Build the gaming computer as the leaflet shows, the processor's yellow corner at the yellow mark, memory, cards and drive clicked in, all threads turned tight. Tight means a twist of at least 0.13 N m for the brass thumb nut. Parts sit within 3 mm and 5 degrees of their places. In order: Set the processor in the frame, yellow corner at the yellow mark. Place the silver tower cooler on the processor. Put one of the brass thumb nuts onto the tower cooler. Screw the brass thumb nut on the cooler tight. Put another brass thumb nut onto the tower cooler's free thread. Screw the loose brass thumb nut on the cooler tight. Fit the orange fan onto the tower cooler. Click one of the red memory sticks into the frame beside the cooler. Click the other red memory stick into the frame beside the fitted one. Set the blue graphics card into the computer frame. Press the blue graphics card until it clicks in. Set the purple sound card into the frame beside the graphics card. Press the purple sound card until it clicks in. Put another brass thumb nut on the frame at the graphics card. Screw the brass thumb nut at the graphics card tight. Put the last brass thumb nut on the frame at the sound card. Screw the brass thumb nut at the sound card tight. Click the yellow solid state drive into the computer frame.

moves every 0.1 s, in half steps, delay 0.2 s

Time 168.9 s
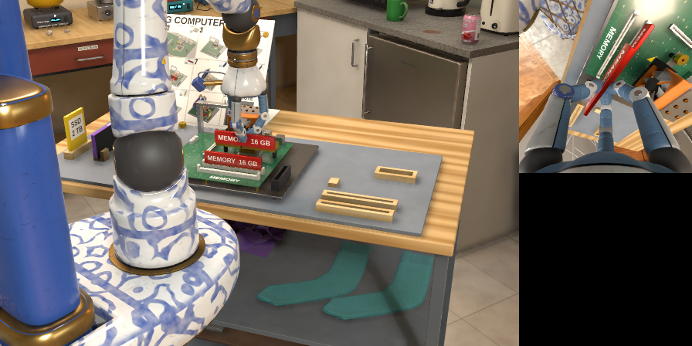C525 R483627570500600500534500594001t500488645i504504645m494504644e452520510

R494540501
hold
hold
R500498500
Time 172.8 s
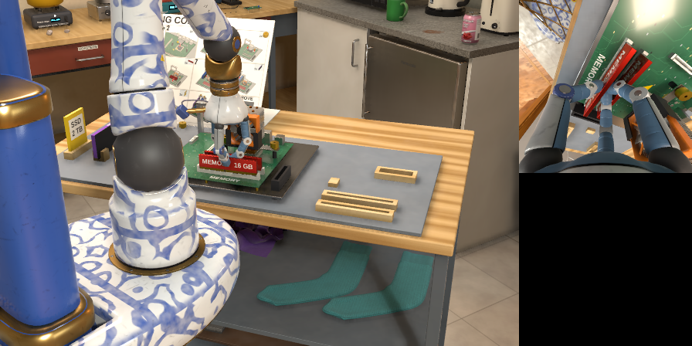C525 R478641572501600501532499595001t500489644i504505645m494505644e449523519

R500496500
hold
hold
hold
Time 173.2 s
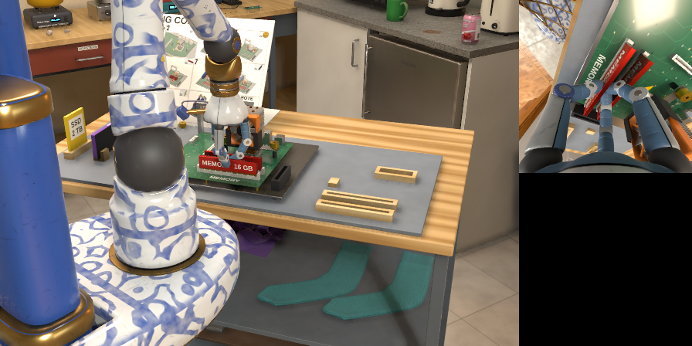C525 R478641572501600500532499595001t500488644i504505645m494505644e450523519

Rt500526482i470480468m531481470
R501496502t500512494i485490489m515491490
Rt500499500i500500501m500500501
R501494502i501500500m499500500
R500486500t500499499i501501499m499501499
R499476498t500499499i501501499m499501499
R500470496501502502500t500497499i503502499m497502499
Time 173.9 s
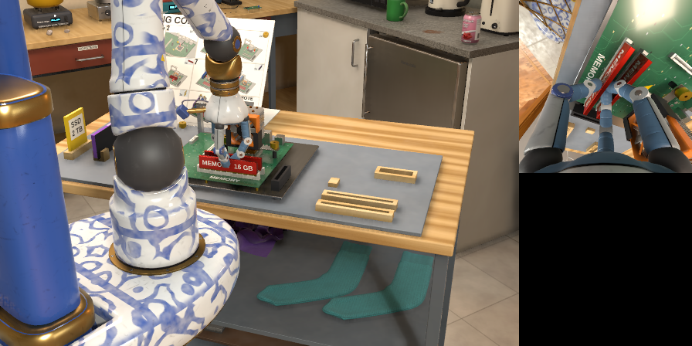C525 R478640572501600501532499595006t500485645i506506646m492506645e450523518

R501472493499502503500t500495501i509504500m493503501
R500484496t500496502i509503501m493503502
R499494498t500499502m494502502
Rt500500501i504501501
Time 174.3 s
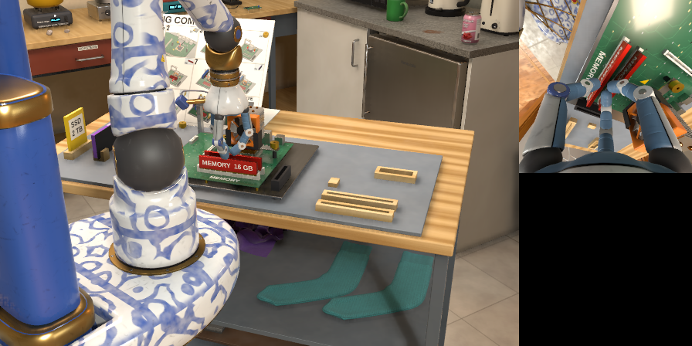C525 R478635572500600501533499594016t500481645i511509645m488508645e451521514

hold
R500496500t500497500i504502500m497502500
R494468505502496499500t500492500i508504500m492504500
R481440512504486498500t500487500i512507500m488507500
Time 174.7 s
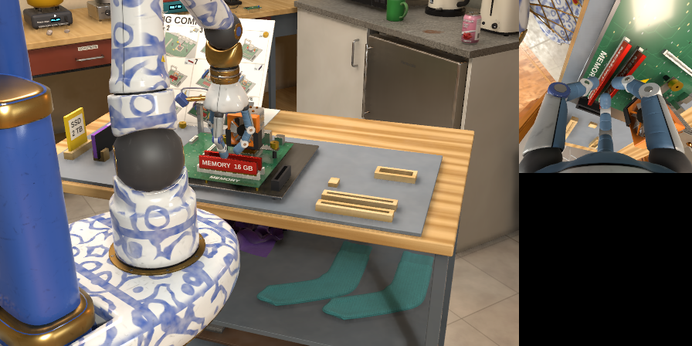C525 R478634571500600500533500594023t500480646i517510646m484510646e451521514

R451436532507460496500t500484500i515508500m485509500
R422450554510436493500t500484500i514508500m486508500
R401470570512420489500t500490500
R395486571512416489500
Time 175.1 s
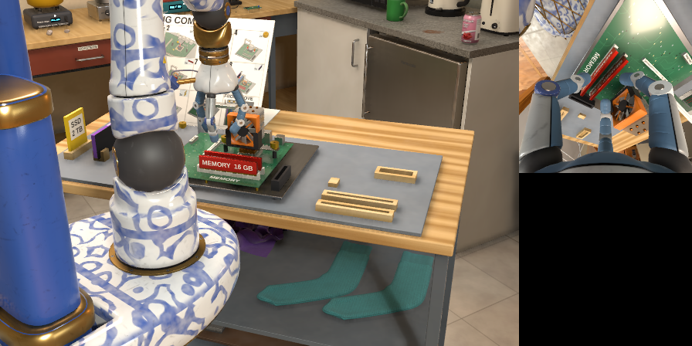C525 R469622578502600506507494600059t500462647i532519646m468519647e451519506

R393492572513416486500
R392494574513414482500m499501500
R394494574511414478500e457514534
R394498574509416477500e454518538
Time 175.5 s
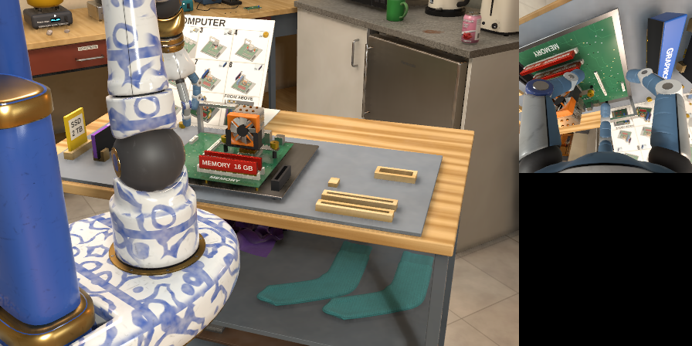C525 R446620593506598517447489584069t500457647i537521646m463521646e445520510

R400514568509422477500e454524542
R415536558508434480500e458528545
R447554537507458487500e466526538
R477560517504482495500
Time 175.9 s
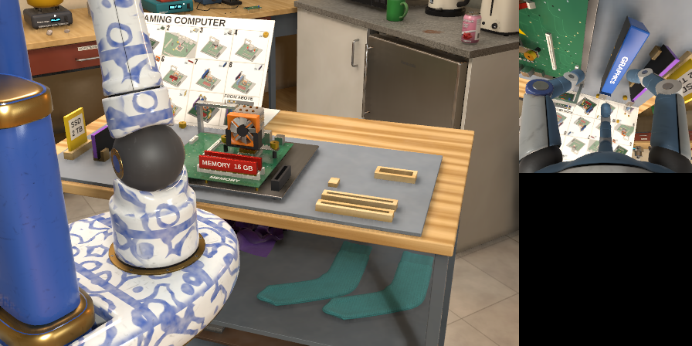C525 R427621606509596526411496546070t500457647i537521646m463522646e437524517

R496542505502494499500
hold
hold
hold
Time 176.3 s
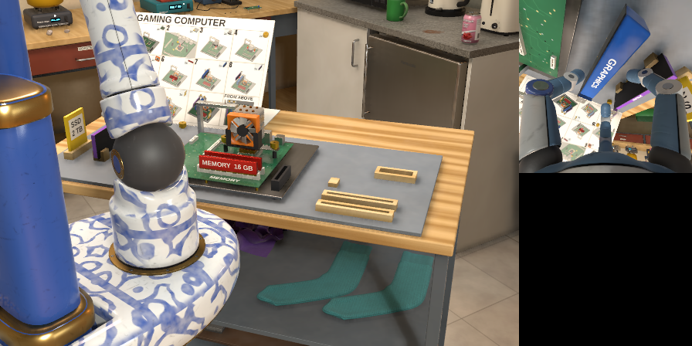C525 R422631610510595529406500533070t500457647i537521646m463522646e432528524

R502500499
hold
R502500499
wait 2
R502512499
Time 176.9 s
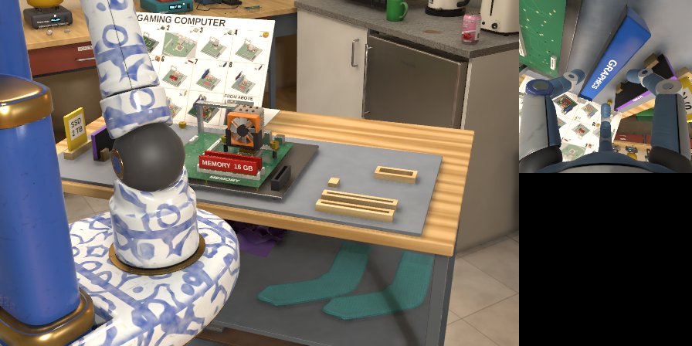C525 R422631610510595529406499534070t500457647i537521646m463522646e432528524

R501526497
R499534498
R499534498
R502532499
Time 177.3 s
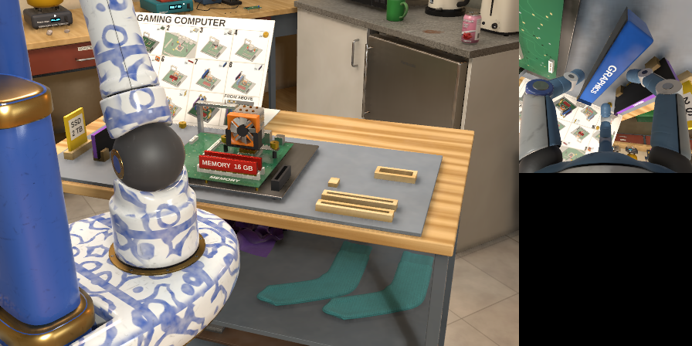C525 R423635609510595529406499534070t500457647i537521646m463522646e431529525

R502526499503498501500
R500516500
R500504500500500500500
hold
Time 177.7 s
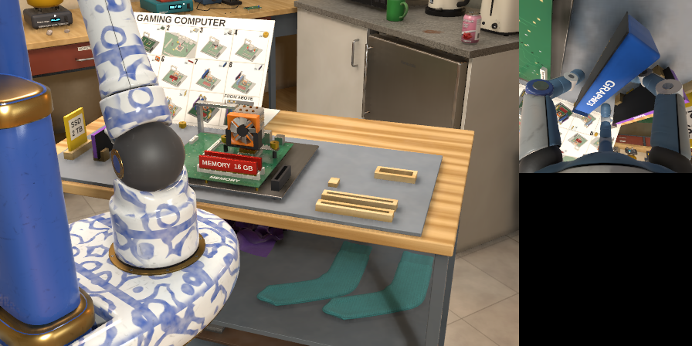C525 R423641609509595530406499533070t500457647i537521646m463522646e430531528

hold
hold
hold
R498498501
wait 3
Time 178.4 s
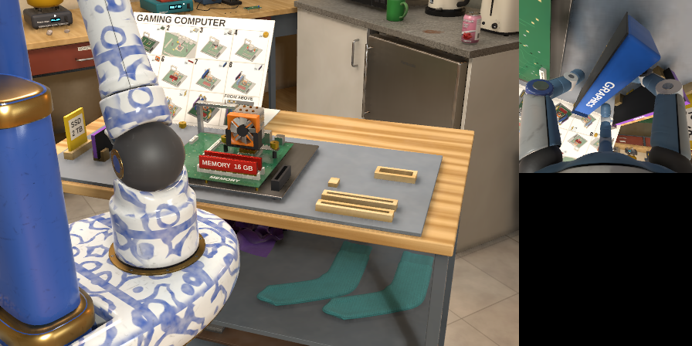C525 R423641609510595530406499533070t500457647i537521646m463522646e430531528

Rt500517500i490494501m511493501
hold
Rt500516500i489494501m511493500
Rt500516498i491495499m508495499
Rt500520496i488492498m513492497
